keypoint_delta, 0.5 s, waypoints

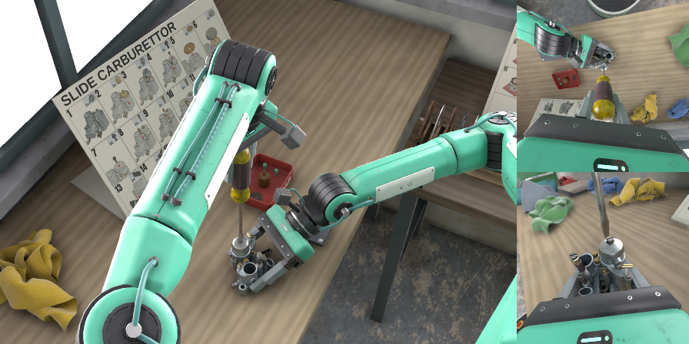R -30 1034 647, -77 47 -44, -49 0 87, 75. L -40 766 665, -7 100 6, -73 -1 -69, 31. Base. Camera 1053, -1 76 65, 100 1 0

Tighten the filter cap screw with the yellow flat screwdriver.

R500500500495502510505501492 L503499509535501494452500463 B500500500
